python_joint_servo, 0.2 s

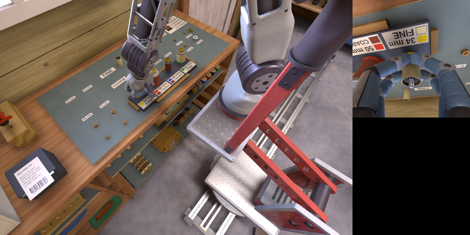R joints -41 19 139 -59 19 19, 635 217 898, 33 -7 -94, 21 98 0, 0, tips 18 -8 142, 18 4 141, -18 21 147, -18 -22 146. Torso joints 402. Base. Camera 237 460 1444, 31 -38 -87, -77 -64 1
arm.servo_j([-0.722, 0.337, 2.422, -1.021, 0.325, 0.329])
arm.gripper.move(0.000)
arm.move_thumb(0.018, -0.008, 0.142)
arm.move_index(0.018, 0.004, 0.141)
arm.move_middle(-0.018, 0.021, 0.147)
arm.move_ring(-0.018, -0.022, 0.146)
torso.move(0.402)
base.move(0.000, 0.000, 0.000)

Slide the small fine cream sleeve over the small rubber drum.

arm.servo_j([-0.721, 0.350, 2.423, -1.054, 0.318, 0.363])
arm.gripper.move(0.015)
arm.move_thumb(0.018, -0.017, 0.146)
arm.move_index(0.018, 0.016, 0.146)
arm.move_middle(-0.018, 0.015, 0.146)
arm.move_ring(-0.018, -0.016, 0.145)
